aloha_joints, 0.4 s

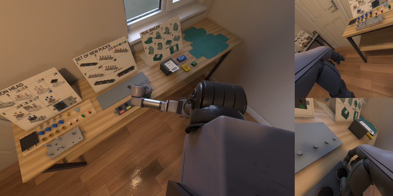R joints -7 19 86 -13 -93 115, 311 -506 21, 2 2 -100, -40 -91 -2, 12, tips 12 27 108, 22 63 110, 5 45 62, -12 43 56, -28 40 51. L joints -29 19 141 8 -74 15, 321 309 187, 0 0 -100, -100 0 0, 96, tips 15 12 123, 26 -105 124, 5 -106 125, -16 -106 122, -40 -102 103. Torso joints 612. Base. Camera 176 -61 865, 11 -43 -89, -97 -25 0
[-0.501, 0.337, 2.455, 0.141, -1.290, 0.270, 1.00, 0.015, 0.012, 0.123, 0.026, -0.105, 0.124, 0.005, -0.106, 0.125, -0.016, -0.106, 0.122, -0.040, -0.102, 0.103, -0.120, 0.339, 1.503, -0.233, -1.632, 2.004, 0.13, 0.012, 0.027, 0.108, 0.022, 0.063, 0.110, 0.005, 0.045, 0.062, -0.012, 0.043, 0.056, -0.028, 0.040, 0.051, 0.612, 0.000, 0.000, 0.000]

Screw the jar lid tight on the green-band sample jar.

[-0.502, 0.341, 2.456, 0.143, -1.289, 0.273, 1.00, 0.015, 0.012, 0.123, 0.026, -0.105, 0.124, 0.005, -0.106, 0.125, -0.016, -0.106, 0.122, -0.040, -0.102, 0.103, -0.107, 0.334, 1.490, -0.238, -1.644, 2.005, 0.18, 0.012, 0.023, 0.108, 0.022, 0.067, 0.110, 0.005, 0.044, 0.063, -0.012, 0.042, 0.056, -0.027, 0.040, 0.051, 0.612, 0.000, 0.000, 0.000]
